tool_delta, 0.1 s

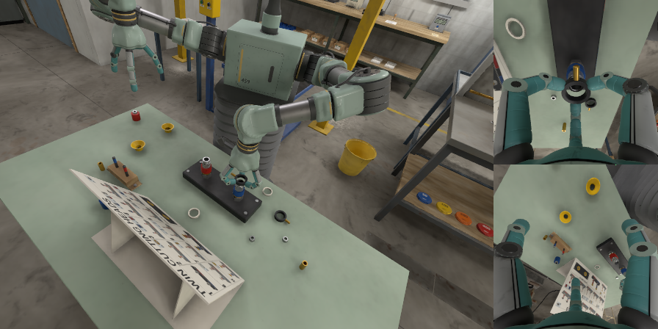R -311 375 733, 0 100 0, 96 0 -29, 142, tips 0 -82 147, 71 41 147, -71 41 147. L 56 566 481, -1 100 0, 12 0 99, 36, tips 0 26 132, 22 -13 132, -23 -13 131. Base. Camera 685, 10 71 70, 99 -13 0

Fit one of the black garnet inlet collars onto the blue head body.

R500500500500500500500 L500500515500500500485t500493497i491505495m510505495 B500500500
